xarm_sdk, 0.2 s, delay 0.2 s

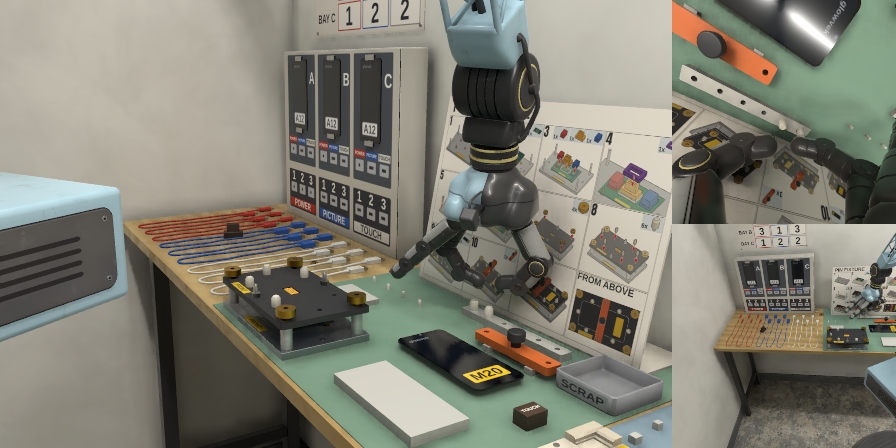R 710 -213 52, 18 3 -98, 2 100 4, 14, tips 0 -20 158, 30 125 157, 0 17 160, -30 125 156. Base. Camera -136 -481 350, 83 51 -23, 52 -85 0
arm.set_servo_cartesian([710.3, -213.2, 52.5, 177.7, 10.0, 178.3])
arm.set_gripper_position(77)
arm.move_thumb(0.0, -19.7, 157.7)
arm.move_index(30.3, 124.7, 156.9)
arm.move_middle(0.0, 17.4, 159.9)
arm.move_ring(-30.3, 125.1, 156.5)
base.move(0.0, 0.0, 0.0)

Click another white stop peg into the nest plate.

arm.set_servo_cartesian([709.4, -212.7, 45.6, 177.7, 9.9, 178.3])
arm.set_gripper_position(78)
arm.move_thumb(0.0, -19.6, 157.8)
arm.move_index(30.3, 124.7, 157.0)
arm.move_middle(0.0, 17.2, 159.7)
arm.move_ring(-30.3, 125.1, 157.0)
